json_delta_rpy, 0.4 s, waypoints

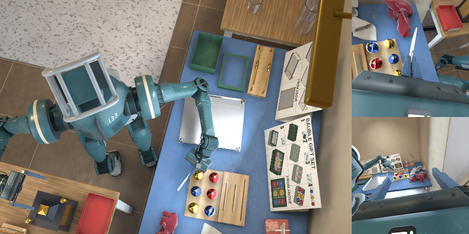R 310 -301 407, 48 88 -7, 88 -48 6, 110. L 358 316 193, 41 -52 -75, -79 -62 0, 2. Base. Camera 598 198 1802, -31 7 -95, 25 97 0

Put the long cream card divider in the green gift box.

{"right": {"position": {"x": 0.1, "y": 0.0, "z": -0.9}}, "left": {"position": {"x": -0.5, "y": -1.9, "z": -8.0}, "rotation": {"roll": -0.1, "pitch": 0.0, "yaw": 0.0}, "grip": 0.00}, "base": {"forward": -0.1, "left": 0.1, "turn_left": 0.0}}
